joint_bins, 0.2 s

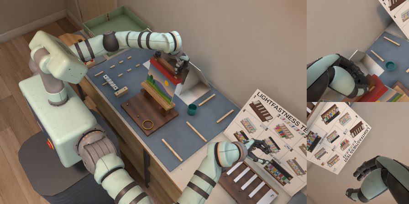R joints -7 87 29 108 63 -59 -22, 484 -591 383, 48 -82 -32, 83 54 -13, 29, tips 12 18 104, 18 60 105, 4 60 105. L joints 99 14 -53 61 100 -120 102, 553 -76 325, -21 0 -98, -98 0 21, 21, tips 13 -23 104, 18 -55 105, 3 -57 105. Torso joints 274. Base. Camera -46 -626 1192, 37 45 -81, 78 -62 1

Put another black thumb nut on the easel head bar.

128 128 128 128 128 128 128 93 128 128 128 128 128 128 128 128 128 115 135 141 142 121 146 81 18 127 129 128 128 128 128 128 128 128 128 128 128 128
